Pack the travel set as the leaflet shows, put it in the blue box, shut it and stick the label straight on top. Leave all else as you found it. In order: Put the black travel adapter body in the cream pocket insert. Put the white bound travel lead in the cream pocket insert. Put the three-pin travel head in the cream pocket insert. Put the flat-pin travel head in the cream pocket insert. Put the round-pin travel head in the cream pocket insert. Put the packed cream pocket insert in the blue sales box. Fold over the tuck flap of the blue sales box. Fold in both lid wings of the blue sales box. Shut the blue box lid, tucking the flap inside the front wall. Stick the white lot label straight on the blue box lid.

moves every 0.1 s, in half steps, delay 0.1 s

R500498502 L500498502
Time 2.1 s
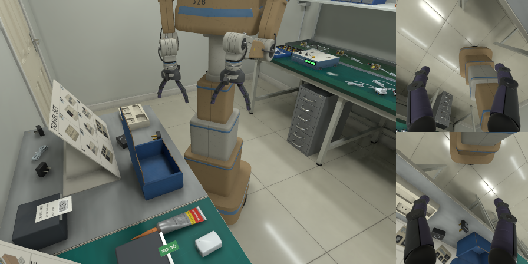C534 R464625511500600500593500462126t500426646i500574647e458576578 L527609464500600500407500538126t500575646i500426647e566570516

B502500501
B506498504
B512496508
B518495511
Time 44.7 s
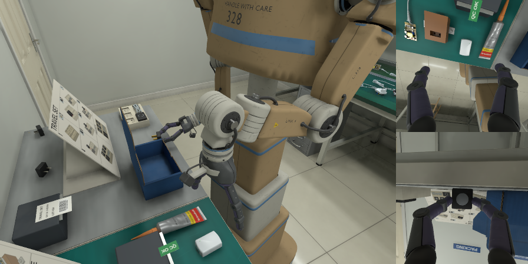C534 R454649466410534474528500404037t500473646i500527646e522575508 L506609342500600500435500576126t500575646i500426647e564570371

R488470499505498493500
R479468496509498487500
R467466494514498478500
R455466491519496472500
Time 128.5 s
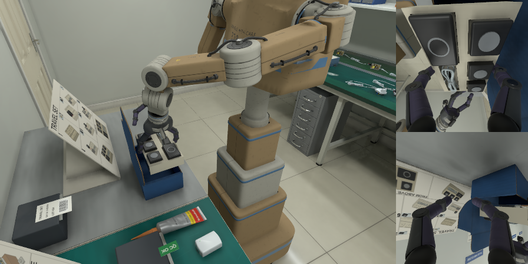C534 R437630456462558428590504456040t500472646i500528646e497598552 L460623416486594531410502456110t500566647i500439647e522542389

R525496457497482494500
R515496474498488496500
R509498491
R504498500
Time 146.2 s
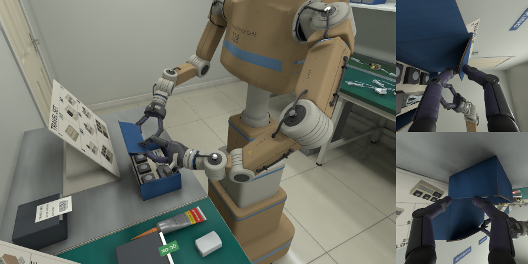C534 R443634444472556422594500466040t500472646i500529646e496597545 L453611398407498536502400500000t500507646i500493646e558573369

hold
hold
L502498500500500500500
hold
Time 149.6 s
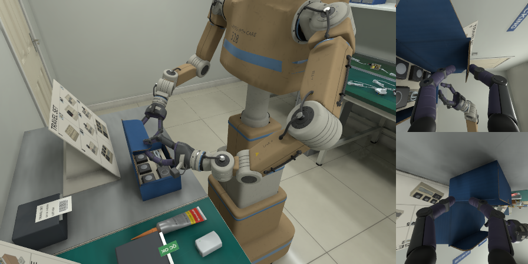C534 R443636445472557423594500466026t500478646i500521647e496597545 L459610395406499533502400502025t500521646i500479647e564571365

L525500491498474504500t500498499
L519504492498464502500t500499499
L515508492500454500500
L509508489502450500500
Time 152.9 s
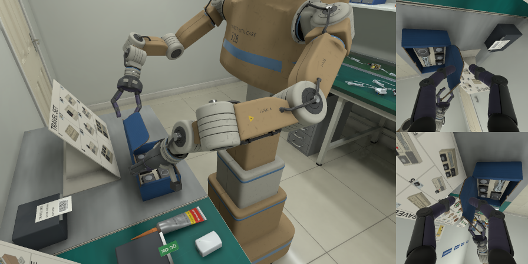C534 R427609445487572432596527510026t500478646i500521647e466571536 L459609369441572536428473436026t500522646i500479647e550559365

L503496506
hold
L503496506
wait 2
R502502498t500504500i500496500 L499502508t500496500i500504500
R503508492500502502500t500506500i500495500 L493508513500502502500t500494500i500505500
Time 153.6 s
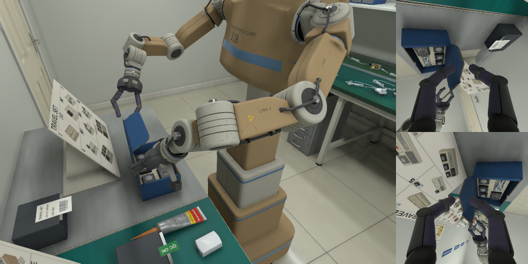C534 R427609445487572432596527510026t500478646i500521647e466571535 L459609370441572536428473436026t500522646i500479647e549559365

R502514486498502502500i500495500 L486516518i500505500
R502518484498502502500t500506500i500495500 L482520520498502502500t500494500i500505500
R500514486498502502500t500506500i500495500 L486516520t500494500i500505500
R501510490t500506500i500495500 L490510515498500502500t500494500i500505500
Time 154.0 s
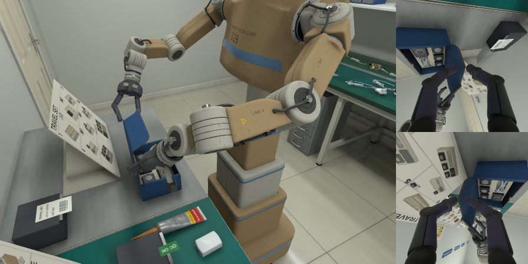C534 R426613441485572432595529509013t500486646i500515647e467572533 L455613373441571537427472437013t500515646i500485647e546560368

R504502496498502500500t500506500i500495500 L497504510500500502500t500494500i500505500
Rt500506500i500495500 Lt500494500i500505500
Rt500505500i500495500 Lt500495500i500506500
Rt500502499i500499499 Lt500498499i500502499
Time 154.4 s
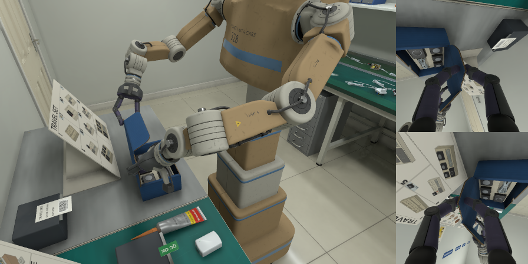C534 R426614440484571432595529508002t500492647i500511647e468573533 L454614374440571537427471437002t500508647i500489647e546560368

Rt500507496i500490495 Lt500493496i500511495
Rt500513493i500481490 Lt500486492i500520489
Rt500518490i500474486 Lt500483490i500525485
Ri500475487 Li500524486
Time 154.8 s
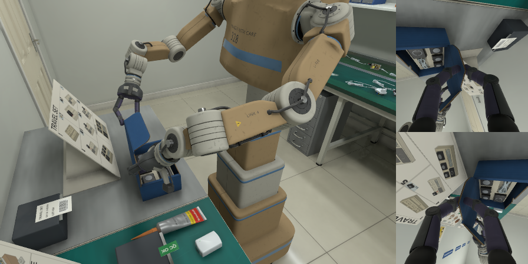C534 R426614440484571432595529508000t500494646i500509646e468573533 L454614374440571537427471437000t500507646i500491646e546560368

R504496504500502500500t500516491i500476487 L504496504500496500500i500524487
R507498505498508500500 L507496505500490500500t500484492
R513498505496518500500 L513496511502482502500
R521498508496530498500 L520498514502472504500
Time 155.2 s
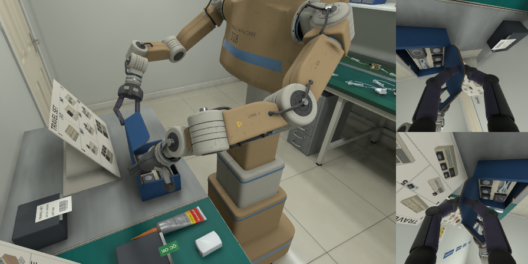C534 R427614440482571432596529504000t500494646i500509646e470575534 L455614374439571534430472434000t500506645i500492646e550565368

R529498507494538499500 L524498519504462504500
R535500504490546499500 L525500523509454505500
R536502500488552497500 L525502529511448507500
R538502496485554496500 L522502532511446507500e549566541
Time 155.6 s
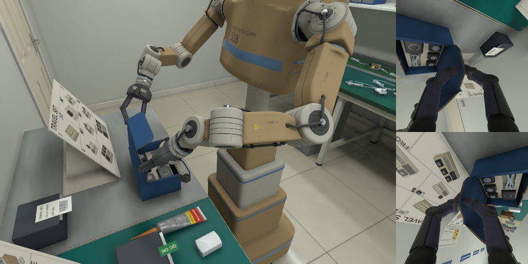C534 R432615441463568437593527474000t500494646i500508646e479585538 L459615377429568517454474415000t500506646i500492646e564578371

R537502492485556496500 L518502534513444507500
R535502490485554494500 L514502535515446508500
R531502488485554494500 L508500533515448508500
R528502485485554494500 L504500536517446506500
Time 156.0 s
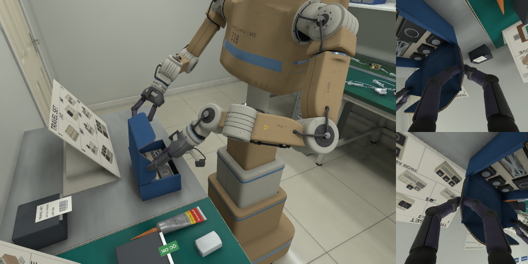C534 R439616439443565450576518437000t500494645i500508646e480587535 L463615382424564494492481402000t500506645i500492646e571590381

R522502483485554494500 L500500534517448506500
R520500480483552492500 L496498537517448506500
R520500482485548494500 L498500534515454508500
R521504488487540495500 L504506532510464513500
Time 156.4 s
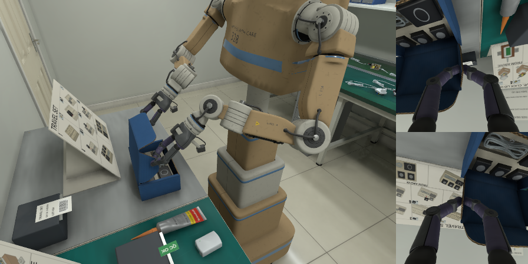C534 R443616436431564467547505412000t500494645i500508646e479580520 L463616389428564473530495405000t500506645i500492646e568591384

R523510493490530499500 L511514527500476520500
R526518501492520503500 L521524522491490523500
R529526509496510504500 L528530513483500526500
R528530513498502504500 L529536511477508529500
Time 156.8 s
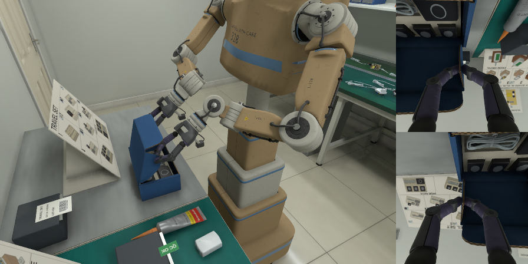C534 R448620435425562477529498404000t500495645i500508646e481578514 L466620393424553463544500410000t500505645i500492646e560582376

R526530513499498506500 L529536509473512529500
R521530512501498506500 L523534509473512525500
R515524508500498504500 L517526508476510519500
R511518507 L511520507481508512500e517522524
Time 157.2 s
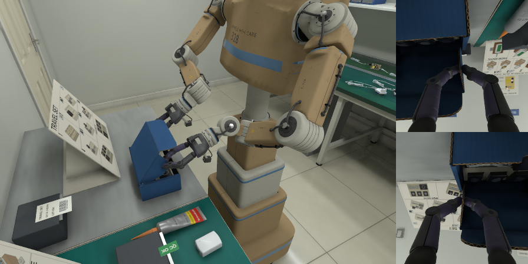C534 R452627437423559476529499404000t500494645i500508646e483579513 L471627394413531462538494408000t500505645i500492646e562587381

R507510505502498500500 L507510505487506508500e514516517
L505504506
hold
hold
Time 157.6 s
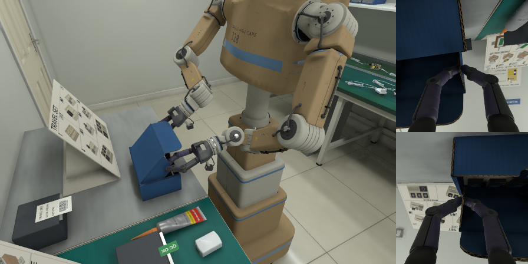C534 R453629438423559475530500405000t500494645i500508646e483579514 L472629394410524463536490407000t500505645i500492646e565589383

Rt500512494i500481490
Rt500505498i500492497
R502496504t500499500i500501500
Rt500497500i500503500
Rt500496500i500505500
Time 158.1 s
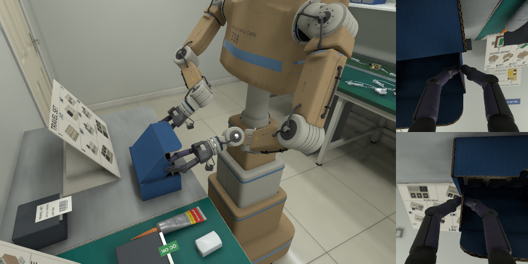C534 R453629438423559476530500405001t500491646i500509646e483579514 L472629394410524463536490407000t500505645i500492646e565589383

Rt500483499i500517500
Rt500477499i500523500
Rt500479499i500524500
Rt500492500i500518499
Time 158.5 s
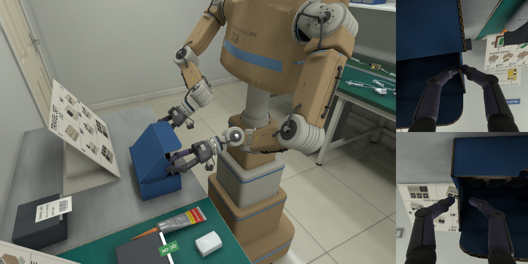C534 R453629438423559476530500405043t500470645i500529646e483579514 L472629394410524463536490407000t500505645i500492646e565589383

Rt500501501i500508500
Rt500504501i500502500 Lt500486493i500525486
Ri500498500
Ri500496500
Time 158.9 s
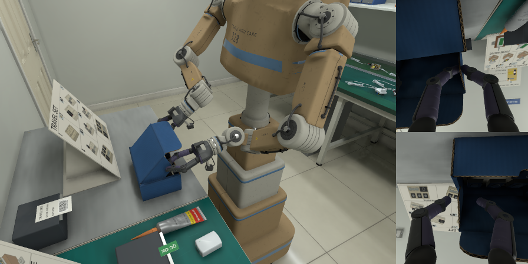C534 R453629438423559476530500405049t500471646i500537646e483579514 L472629394410524463536490407000t500505645i500492646e565589383

Ri500495500
Ri500494501
Ri500495501
Ri500495501
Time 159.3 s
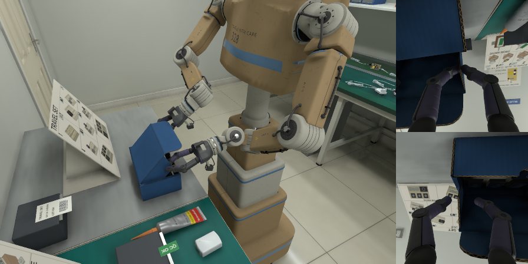C534 R453629438423559476530500405043t500471646i500531647e483579514 L472629394410524463536490407000t500505645i500492646e565589383

hold
Ri500497500
hold
R502496504
R507494505
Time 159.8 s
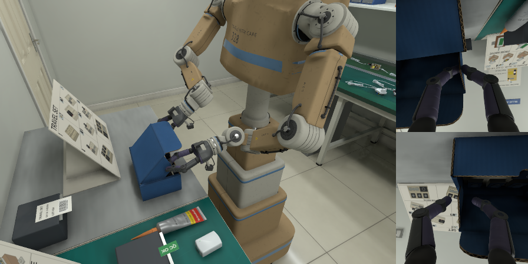C534 R453629438423559476530500405040t500471646i500528647e483579514 L472629394410524463536490407000t500505645i500492646e565589383

R511490507i500500499
R521482510i500501500
R530474513i500502500
R532470521
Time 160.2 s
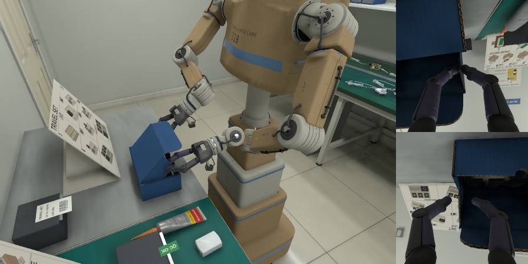C534 R457626439423559476530500405040t500471646i500527647e481577513 L472629394410524463536490407000t500505645i500492646e565589383

R529468529
R521466540498500502500
R510464549
R498456553496494502500e451446516
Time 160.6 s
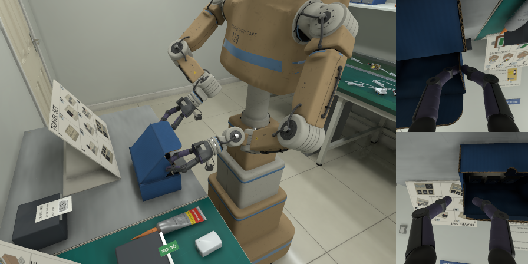C534 R462620445423558474531500405041t500471646i500529647e473569514 L472629394410524463536490407000t500505645i500492646e565589383

R491446545494488505500e448436522
R485444512491482507500e456446523
R481448472485474510500e472466521
R486456431485464512500i500499500e488498521
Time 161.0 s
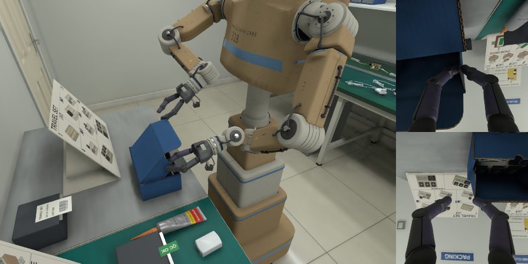C534 R459610450424553463542496409041t500471646i500529647e464557518 L472629394410524463536490407000t500505645i500492646e565589383

R495460398485454512500e506540532
R503458387487448511500
R506454393491446513500
R507454397497442512500
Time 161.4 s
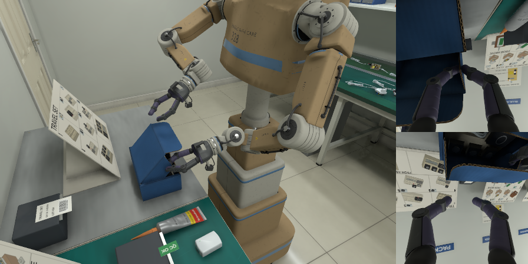C534 R459601428437543435569493428040t500471646i500528647e468569525 L472629394410524463536490407000t500505645i500492646e565589383

R507456405503438510500e513524507
R507464423511438507500e494486487
R505472439517438506500e485460472
R504484461523440504500e478438464
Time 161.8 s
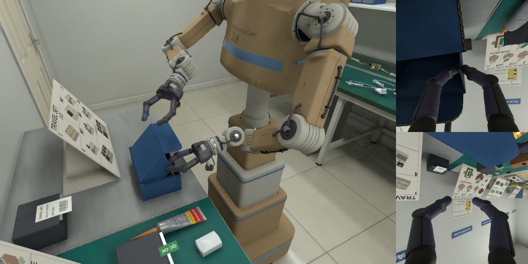C534 R461593407466543416593502463040t500471646i500528647e469568522 L472629394410524463536490407000t500505645i500492646e565589383

R504496483527442503500
R503508508532444502500
R503520530538448502500
R504536550541452503500
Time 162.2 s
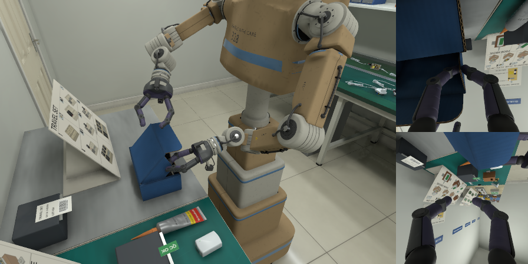C534 R462594404498560420600508504040t500471646i500528647e464554515 L472629394410524463536489407000t500505645i500492646e565589384

R507548562541456503500
R506554558536466502500
R507560545528476501500
R505554526516486502500
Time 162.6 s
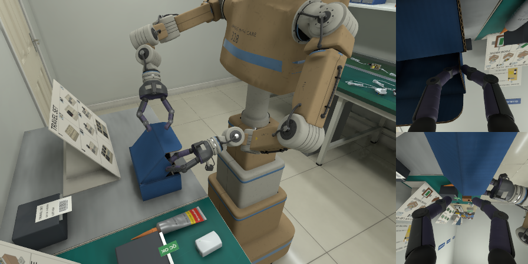C534 R463605415517578440594505534040t500471646i500528647e465546509 L472629394410524463536489407000t500505645i500492646e565589384

R499546512508492503500
R498530504
R498516502500500504500
R500506504
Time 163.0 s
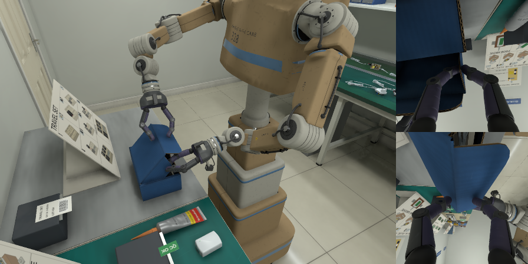C534 R463614417519582446592504539040t500471646i500528647e468547506 L472629394410524463535489407000t500505645i500492646e565589384

hold
hold
hold
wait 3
R503496506
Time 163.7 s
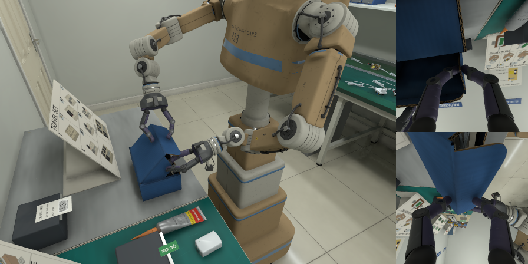C534 R463615417518582446592506539040t500471646i500528647e468548506 L472629394410524463535489407000t500505645i500492646e565589384

Lt500487493i500525485
hold
hold
R500498504 Lt500492497i500515493
L500496504t500499500i500501500
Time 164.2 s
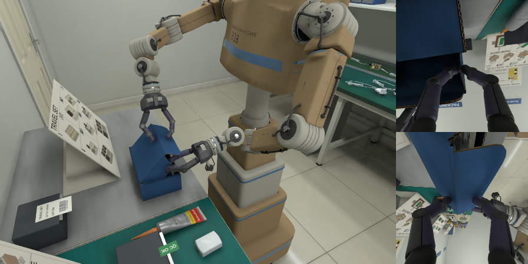C534 R463615418518582446592506539040t500471646i500528647e468548507 L472629394410524463535489407000t500506645i500492646e565589384

Lt500502500i500498500e506506503
R502498504 Lt500504500i500496500
Ri500499500 Lt500510500i500491500
Lt500522499i500481500
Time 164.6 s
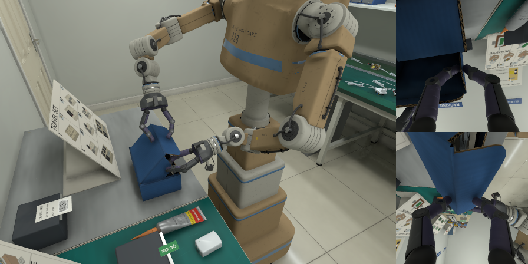C534 R463615418518582446592506539040t500471646i500528647e468548507 L472629395410524463535489407007t500512646i500488646e566590384

Lt500524499i500484500
Lt500513500
Lt500502501
hold
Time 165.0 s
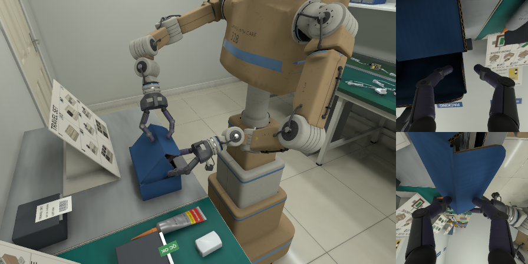C534 R463615418518582446592506539040t500471646i500528647e468548507 L472629395410524463535489407042t500531646i500473646e566590384

hold
Lt500499500
hold
L502496504
L504496504e508504503
R502500504 L511494505e515508504
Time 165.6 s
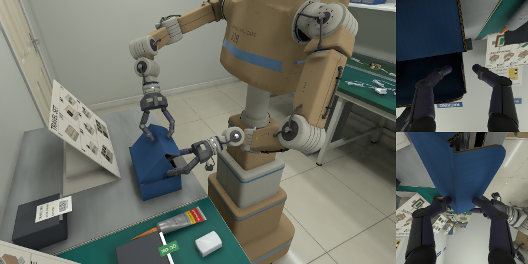C534 R463615418518582446592506539040t500471646i500528647e468548507 L472629395410524463535489407040t500529646i500472646e567590384

Ri500499499 L519492510e519510506
R502498504 L530490515e527512507
L538488512500502500500e538508500
L545486503500506496500e548498481
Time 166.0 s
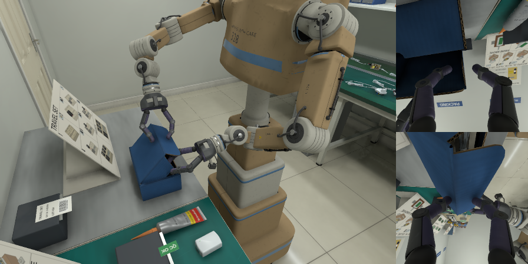C534 R463616418518582446592506539040t500471646i500528646e468548507 L477628396410525463535489407040t500529646i500472646e573592385

L541484487499516492500e557476449
Ri500500501 L532482466501528488500e558438409
L522480447502540484500
L509476435502550480500
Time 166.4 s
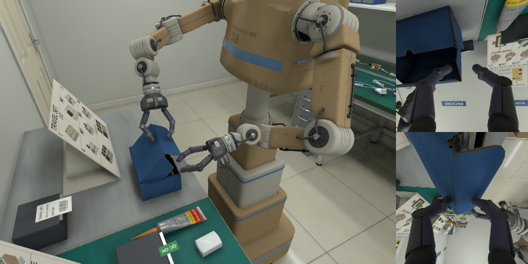C534 R463615418518582446592506539040t500471646i500528646e468548507 L484625392408531477520487403040t500529646i500472646e585580368

Rt500501500 L495476436501554474500
L482480448503556470500
L469490461503554470500
L457502475503554470500
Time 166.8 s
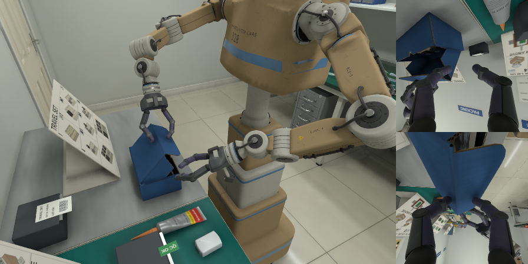C534 R463615417518582446592506539040t500472646i500528647e467548507 L482622381413547512480488403040t500529646i500472646e586557353

L451512491503552470500
L451526508503544473500
L456534519502534480500
L466536524500524486500
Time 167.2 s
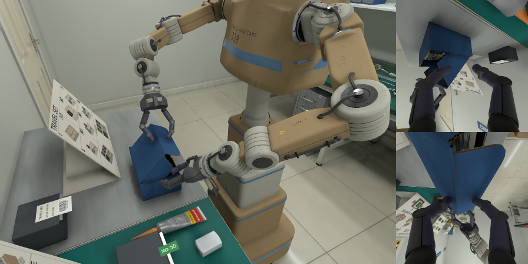C534 R463616417518582446592506539040t500472646i500528647e467548507 L472627380432561541447497415040t500529646i500472646e567555355

R502500504498500504500 L480534522499514492500
R502504504495500511500t500500499 L492526517
R500512504492500517500 L499518510
R498522502488500521500i500499499 L500508504
